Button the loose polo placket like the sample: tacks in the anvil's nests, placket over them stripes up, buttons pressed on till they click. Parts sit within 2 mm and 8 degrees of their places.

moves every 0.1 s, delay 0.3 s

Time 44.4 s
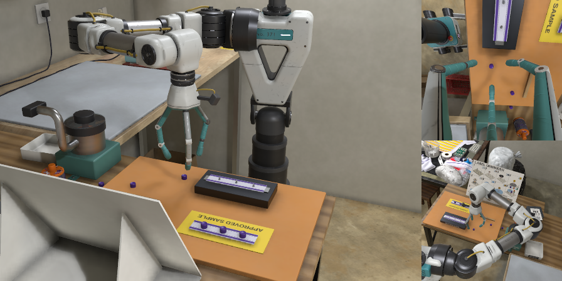C526 R483641518500600500424500435071t500458699i536521699m464521699e416571576

Rt500512500i490494500m510494500
Rt500512500i489494500m510494500
Rt500502499i497499499m503498499
Rt500506499i492496498m507496498
Rt500503500i497498500m503498500
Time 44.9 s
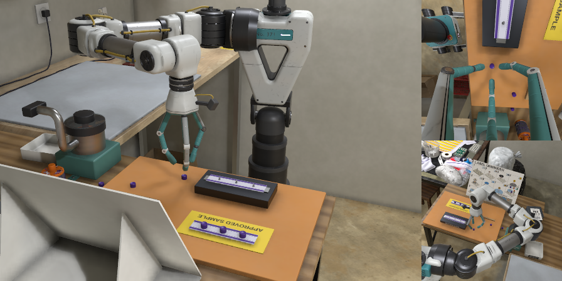C526 R482643519500600500424500435036t500476699i522512700m479513699e415572576

Rt500503500i497498500m503498500
Rt500500501i501500501m499501501
Rt500501500i498499500m501499500
Rt500505498i494496498m506497498
R502501500t500502500i498499500m502499500
R502504500t500499501i503501501m498501501
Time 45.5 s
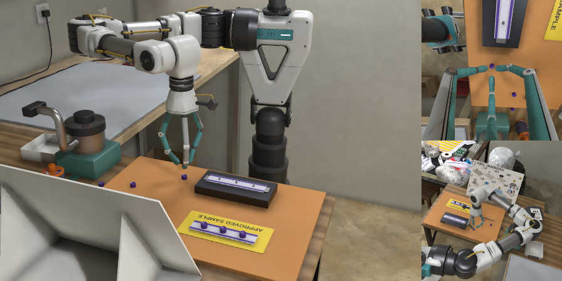C526 R482643519500600500424500435022t500482699i515508699m485509699e415572576

R502510500e499500502
R502515500m498501501e499504502
R502518500t500499500e499506501
R502519501e498509502
R501517501
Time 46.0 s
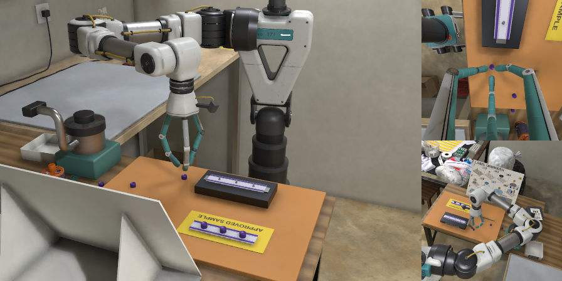C526 R482645518500600500424500435020t500483699i515508699m485509699e416573576

R501512500
R501507501
hold
hold
hold
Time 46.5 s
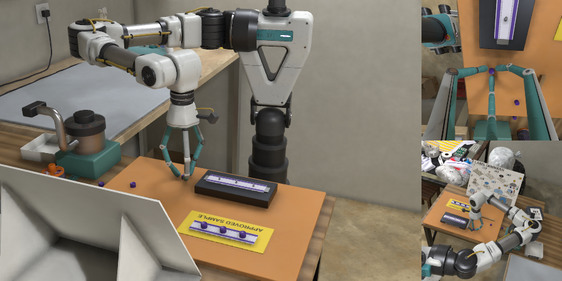C526 R483652518500600500424500435021t500483699i515508699m485509700e416575576

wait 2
Rt500505500i496498500m504497500
hold
Rt500501500i499500500m501499500
Rt500504499i494497498m507496498
Rt500506498i492496497m508496497
Ri493496498
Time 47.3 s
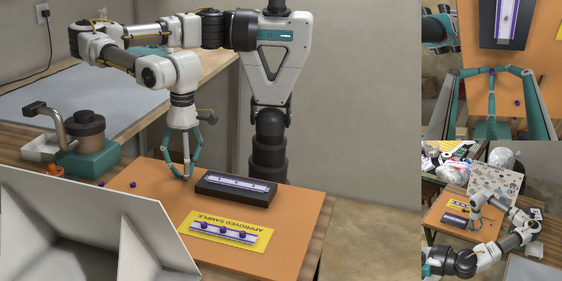C526 R482653518500600500424500435014t500487699i512506699m488507700e416575576

hold
Rm506496498
hold
hold
R501492500
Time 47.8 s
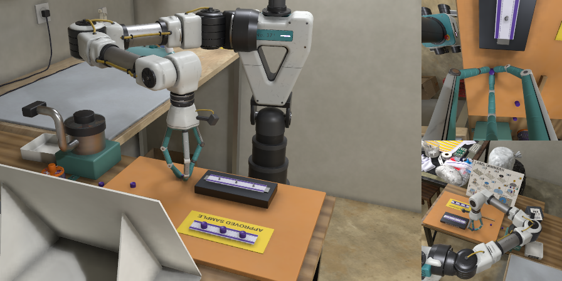C526 R483653518500600500424500435011t500488699i510506699m490506699e416575576

R502484500
R504470499500497500500
R509459497500493500500
R522456489500489500500
R537461482500486500500
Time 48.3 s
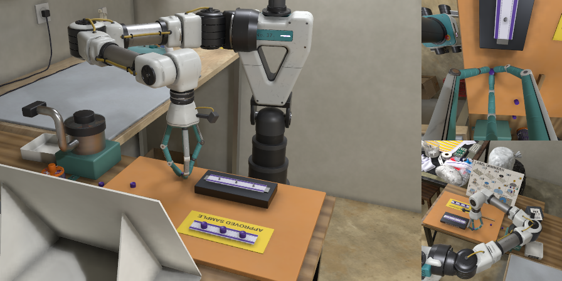C526 R483649518500600500425500434011t500488699i510506699m489506699e416574576

R550473475500485500500e532484454
R558485471500484500500
R561493470500484500500
R562498470500484500500
R560500470499484500500
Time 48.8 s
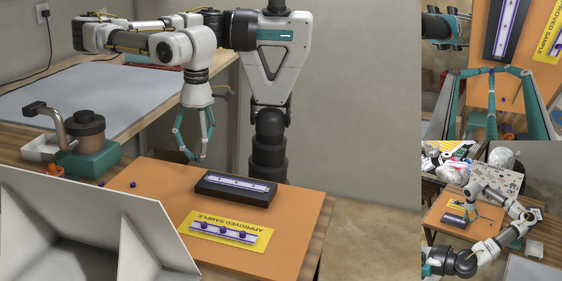C526 R496635511500600500438500422011t500488699i510506699m489506699e425568562

R557501472499485500500
R548503477499487500500
R538506482499490500500
R524509489
R513510495499496500500
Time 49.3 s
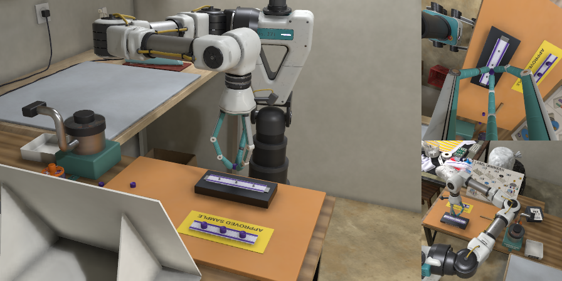C526 R519636498500600501456500410011t500488699i510506699m489506699e443567543

R505509498
R502507500
hold
hold
hold
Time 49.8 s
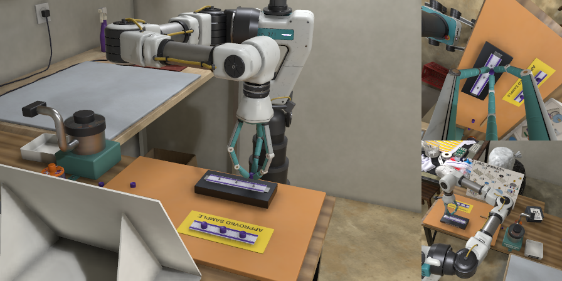C526 R525640495500600500462500408011t500488699i510506699m489506699e448569539

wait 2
R503501502
R505504503
R506509503
R505512502
R503512501
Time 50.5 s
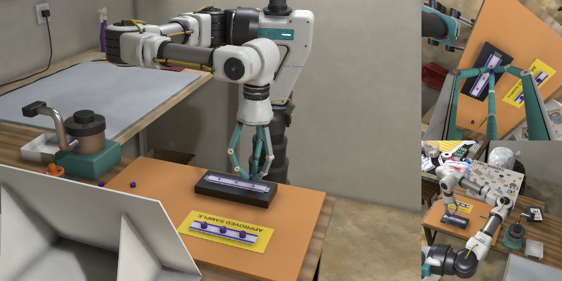C526 R525640495500600500462500408011t500488699i510506699m489506699e448570539

R502509501
R501505501
hold
hold
hold
